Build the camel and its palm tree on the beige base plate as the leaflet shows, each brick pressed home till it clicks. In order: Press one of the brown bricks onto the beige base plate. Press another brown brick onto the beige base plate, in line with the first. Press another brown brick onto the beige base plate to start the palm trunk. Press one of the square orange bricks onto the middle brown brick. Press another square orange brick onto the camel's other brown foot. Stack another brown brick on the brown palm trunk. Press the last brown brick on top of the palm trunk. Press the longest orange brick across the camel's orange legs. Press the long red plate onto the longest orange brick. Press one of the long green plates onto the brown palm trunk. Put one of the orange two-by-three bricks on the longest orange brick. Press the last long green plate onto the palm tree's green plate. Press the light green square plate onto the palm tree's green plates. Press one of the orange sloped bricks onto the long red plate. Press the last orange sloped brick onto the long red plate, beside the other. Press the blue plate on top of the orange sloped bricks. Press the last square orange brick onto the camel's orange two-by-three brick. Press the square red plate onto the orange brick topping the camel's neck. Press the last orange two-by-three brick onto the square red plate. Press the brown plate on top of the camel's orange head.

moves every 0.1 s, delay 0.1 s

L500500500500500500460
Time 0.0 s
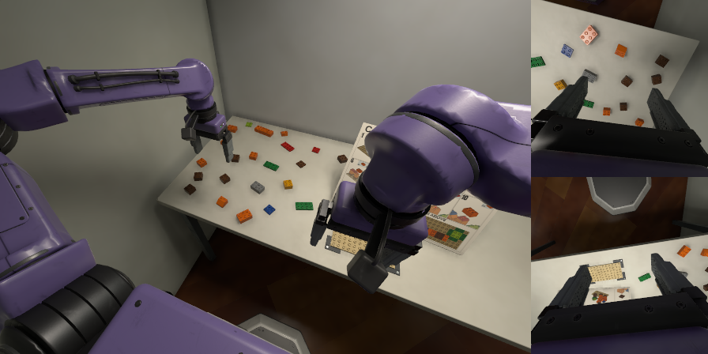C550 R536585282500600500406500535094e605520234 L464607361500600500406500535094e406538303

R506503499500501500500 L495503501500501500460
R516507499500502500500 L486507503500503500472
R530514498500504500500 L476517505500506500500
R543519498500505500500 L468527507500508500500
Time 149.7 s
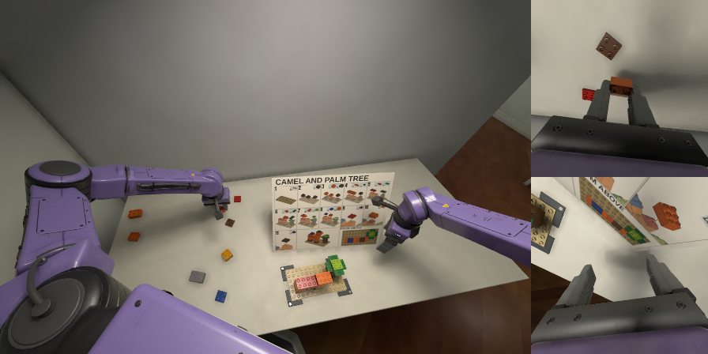C550 R605669323500600499557500582080e623570254 L461681359499598517400500497030e401582312

L546492461500524500500
L547492460500524500500
L547492460500524500500
L547492460500525500500
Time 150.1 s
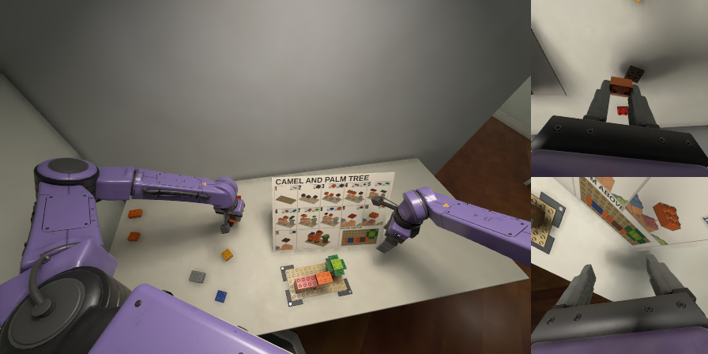C550 R605669323500600499557500582080e623570254 L474678348503598517402500521030e404583315

L547492460499525500500e523502515
L546492460499525500500
L546493459499524500500
L546493459500524499500
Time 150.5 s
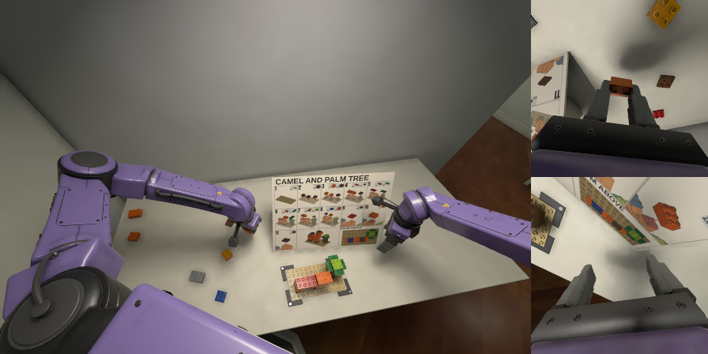C550 R605669323501600499557500582080e623570254 L492675333508599515414500551030e414583321

L547493460500524499500e538502516
L547494460500525499500e540505514
L547494460500525500500e543506513
L546495459500525500500e544506511
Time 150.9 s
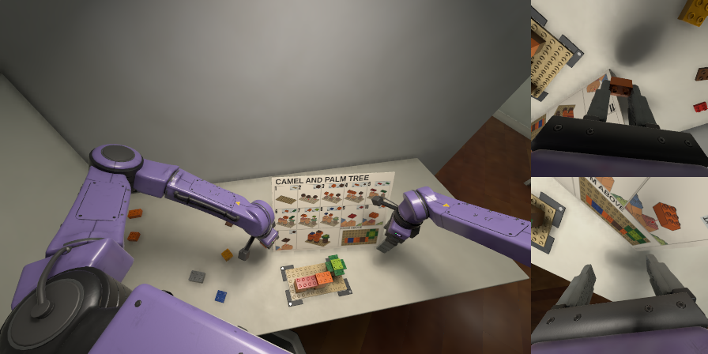C550 R605669323500600499557500582080e623570254 L507673320512598512431500573030e427584326

L546495459500524500500e548505509
L546496459499524499500e548505506
L546496459499524499500e550505503
L545497460500524500500e551506500
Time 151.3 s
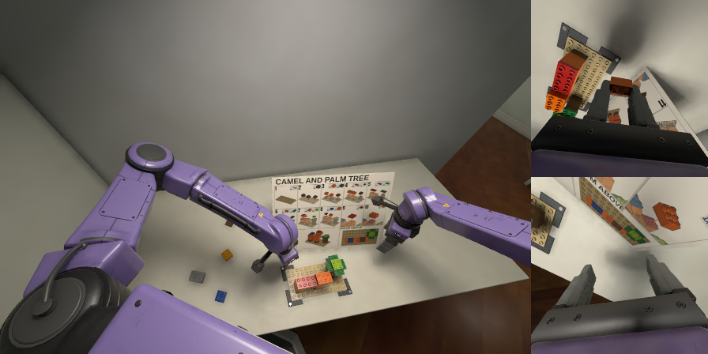C550 R605669323501600499557500582080e623570254 L523672306515599508454500589030e444586329

L540498464500522500500e545507498
L534501469500519500500
L524505478500513499500
L516509486500508499500
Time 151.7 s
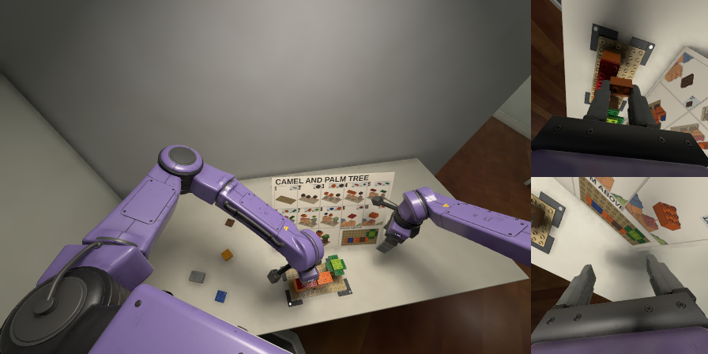C550 R605669323500600499557500582080e622570254 L534671296516599504475500597030e455587328

L507508493500504499500
hold
hold
hold
